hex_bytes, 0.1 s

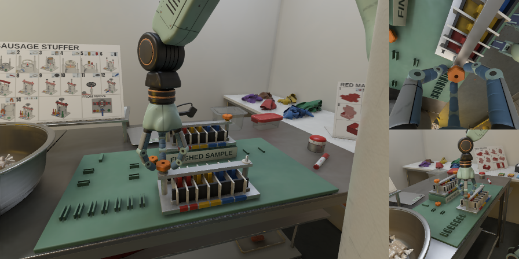R -74 245 427, -2 100 -3, 19 -3 -98, 39, tips 0 -24 147, 26 14 147, -25 14 147. Base. Camera 1225, 1 35 94, 100 -2 0

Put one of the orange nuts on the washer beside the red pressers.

7F481180082682B673ACA8008008007DD7ED7FF8237ED7FE800800800
